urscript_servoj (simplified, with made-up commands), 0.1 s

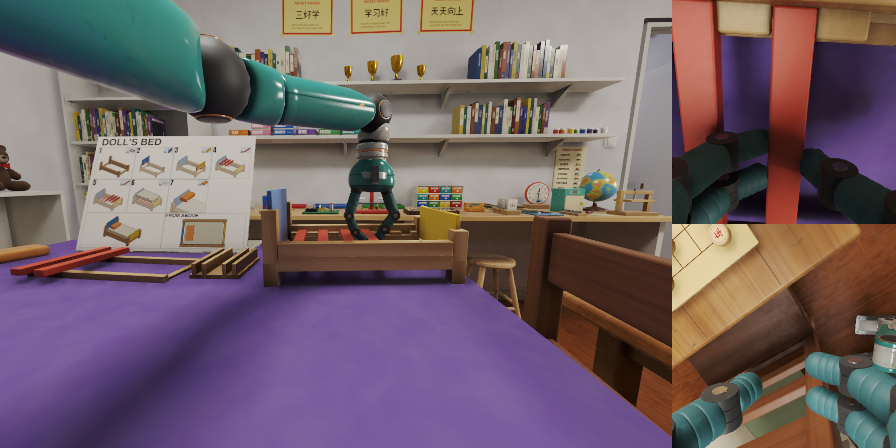R joints 135 105 -85 133 111 -91 -122, 375 -293 970, 9 0 -100, -100 0 -9, 25, tips 0 -22 145, 12 21 146, -12 21 147. L joints 107 56 -69 51 -89 94 -33, 659 303 844, -5 -2 -100, 60 -80 -1, 14, tips 0 16 145, 12 -15 146, -12 -15 146. Torso joints 367. Base. Head 34 9. Camera 169 52 948, 82 56 -15, 56 -83 0
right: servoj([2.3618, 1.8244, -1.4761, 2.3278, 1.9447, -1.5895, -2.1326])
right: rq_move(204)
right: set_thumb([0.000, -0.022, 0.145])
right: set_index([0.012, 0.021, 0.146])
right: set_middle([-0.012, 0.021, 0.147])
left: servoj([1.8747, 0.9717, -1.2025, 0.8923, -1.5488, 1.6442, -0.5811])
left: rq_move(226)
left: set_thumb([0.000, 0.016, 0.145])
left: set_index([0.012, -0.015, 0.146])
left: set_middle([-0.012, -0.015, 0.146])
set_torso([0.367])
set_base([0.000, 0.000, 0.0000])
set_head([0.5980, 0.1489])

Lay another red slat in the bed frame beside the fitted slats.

right: set_index([0.012, 0.020, 0.146])
left: servoj([1.8746, 0.9712, -1.2027, 0.8915, -1.5488, 1.6436, -0.5821])
left: rq_move(232)
left: set_thumb([0.000, 0.018, 0.145])
left: set_index([0.012, -0.016, 0.146])
left: set_middle([-0.012, -0.016, 0.146])
set_base([0.000, 0.000, 0.0001])
